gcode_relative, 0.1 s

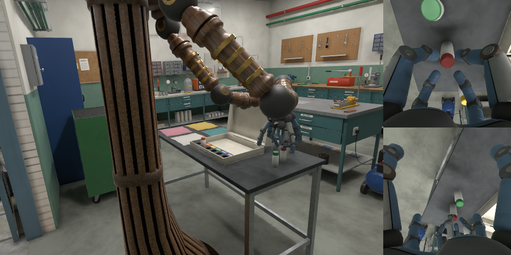R 587 -32 210, 0 0 -100, 0 100 0, 195, tips 0 -110 179, 109 0 179, 0 109 179, -109 0 179. L 728 155 109, 0 1 -100, -90 44 0, 49, tips 0 35 178, 33 0 178, 0 -34 178, -35 0 178. Base. Camera -19 -1036 590, 15 95 -26, 98 -17 -5

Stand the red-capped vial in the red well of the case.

T2 G91 G1 X0.3 Y0.1 Z-5.7 A0.0 B0.0 C0.0 S40.4
